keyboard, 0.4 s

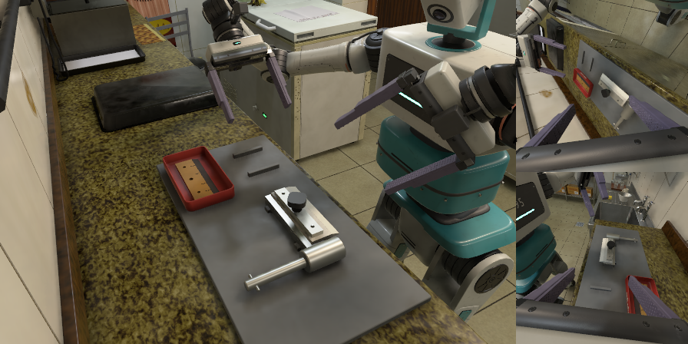R -16 381 783, 33 67 -67, -90 1 -44, 128. L 164 350 535, -67 67 32, 59 74 -31, 128. Base. Camera 543, -3 58 82, 100 5 0

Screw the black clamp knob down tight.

esc
